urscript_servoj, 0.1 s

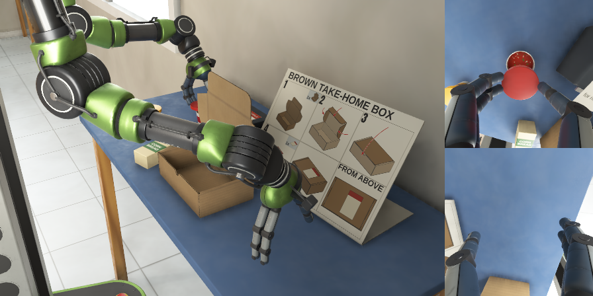R joints 36 6 78 43 -64 101, 502 -440 919, 12 -4 -99, -88 -47 -8, 126, tips 0 -75 146, 12 74 147, -12 74 147. L joints 17 2 82 38 -73 101, 489 277 907, -1 2 -100, 58 -81 -2, 56, tips 0 40 145, 12 -33 147, -12 -33 147. Torso joints 839. Base. Camera 195 -1121 1528, 22 84 -49, 97 -26 -1
servoj([0.6328, 0.1022, 1.3546, 0.7448, -1.1092, 1.7681]) # right
rq_move(0) # right
set_thumb([0.000, -0.075, 0.146]) # right
set_index([0.012, 0.074, 0.147]) # right
set_middle([-0.012, 0.074, 0.147]) # right
servoj([0.2900, 0.0268, 1.4348, 0.6684, -1.2777, 1.7589]) # left
rq_move(142) # left
set_thumb([0.000, 0.040, 0.145]) # left
set_index([0.012, -0.033, 0.147]) # left
set_middle([-0.012, -0.033, 0.147]) # left
set_torso([0.839])
set_base([0.000, 0.000, 0.0000])

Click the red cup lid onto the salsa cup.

servoj([0.2964, 0.0408, 1.4116, 0.6722, -1.2753, 1.7490]) # left
rq_move(172) # left
set_thumb([0.000, 0.030, 0.144]) # left
set_index([0.012, -0.025, 0.146]) # left
set_middle([-0.012, -0.025, 0.146]) # left
set_base([0.000, 0.000, -0.0001])
